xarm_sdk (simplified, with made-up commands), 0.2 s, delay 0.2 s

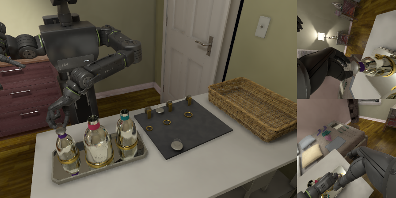R 443 -268 376, 55 57 -61, 44 -82 -37, 81, tips 13 -10 103, 18 89 104, 3 90 105, -11 90 102, -24 88 86. L 543 -169 183, 50 -21 -84, 34 94 -4, 19, tips 12 -24 104, 20 -56 105, 5 -55 105, -8 -36 47, -18 -35 43. Base. Camera 1203 -150 673, -73 41 -55, 49 87 0
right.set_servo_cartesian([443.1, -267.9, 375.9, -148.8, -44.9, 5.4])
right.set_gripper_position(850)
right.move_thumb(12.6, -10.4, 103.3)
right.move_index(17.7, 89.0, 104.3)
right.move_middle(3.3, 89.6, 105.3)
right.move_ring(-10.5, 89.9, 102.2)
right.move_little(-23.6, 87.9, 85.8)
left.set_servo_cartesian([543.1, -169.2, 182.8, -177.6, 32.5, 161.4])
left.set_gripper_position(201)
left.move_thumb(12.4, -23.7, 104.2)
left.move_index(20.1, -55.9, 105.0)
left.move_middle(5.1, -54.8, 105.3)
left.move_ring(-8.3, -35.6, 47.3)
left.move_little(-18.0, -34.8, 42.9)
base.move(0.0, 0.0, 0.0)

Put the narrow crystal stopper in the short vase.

right.set_servo_cartesian([443.3, -267.9, 375.8, -148.9, -44.8, 5.5])
left.set_servo_cartesian([541.8, -168.5, 185.7, -177.6, 32.5, 161.4])
left.set_gripper_position(324)
left.move_thumb(12.4, -16.4, 104.4)
left.move_index(20.2, -63.3, 105.2)
left.move_middle(5.2, -62.8, 105.7)
left.move_ring(-8.5, -35.0, 47.0)
left.move_little(-17.5, -34.0, 43.5)
base.move(0.1, 0.0, 0.0)
